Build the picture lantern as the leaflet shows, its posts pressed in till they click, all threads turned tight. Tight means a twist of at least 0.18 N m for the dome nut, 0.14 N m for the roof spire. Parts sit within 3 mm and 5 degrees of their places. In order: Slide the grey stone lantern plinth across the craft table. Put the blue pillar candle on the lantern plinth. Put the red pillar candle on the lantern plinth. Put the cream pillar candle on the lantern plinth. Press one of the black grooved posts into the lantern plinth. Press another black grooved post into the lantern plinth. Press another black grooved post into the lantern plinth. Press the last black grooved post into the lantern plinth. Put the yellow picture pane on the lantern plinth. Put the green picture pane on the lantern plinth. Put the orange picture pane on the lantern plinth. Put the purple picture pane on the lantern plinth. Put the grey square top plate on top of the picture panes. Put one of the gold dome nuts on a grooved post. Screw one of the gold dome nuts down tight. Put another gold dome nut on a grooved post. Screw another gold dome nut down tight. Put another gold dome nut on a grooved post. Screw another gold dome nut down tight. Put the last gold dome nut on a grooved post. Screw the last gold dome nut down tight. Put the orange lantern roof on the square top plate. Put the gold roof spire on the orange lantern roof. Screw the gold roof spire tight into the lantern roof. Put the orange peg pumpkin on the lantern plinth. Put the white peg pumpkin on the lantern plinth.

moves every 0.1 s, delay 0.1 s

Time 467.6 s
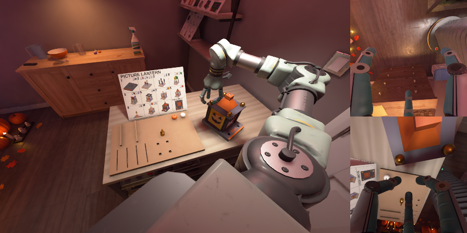C547 R547608380500600502497502400037t500473647i523513647m477514647e602555336 L360594205500600500578500563142t500582647i571459647m429459647e386549141 E460546

R434528480500480500500e459511528
R434528480500480501500
R434527480500480501500
R435527479499481501500
R435528479499481500500
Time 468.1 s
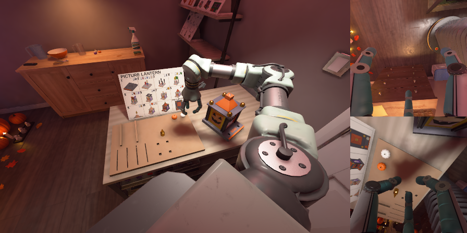C547 R521620373500600501524501403037t500473647i523513647m477514647e586560346 L360595205500600500578500563142t500582647i571459647m429459647e386549141 E460546

R435528480499481500500
R435529480500480500500
R437529481500480500500
R449530484500483500500
R464529488500487500500
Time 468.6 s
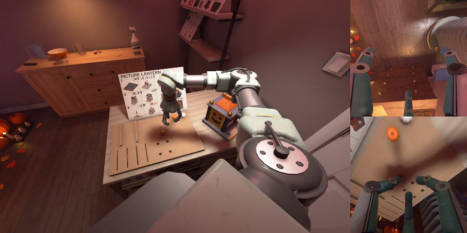C547 R495631366500600500548500412037t500473647i523513647m477514647e565567355 L360595205500600500578500563142t500582647i571459647m429459647e386548141 E460546

R481522493
R492512497500496501500
hold
hold
hold
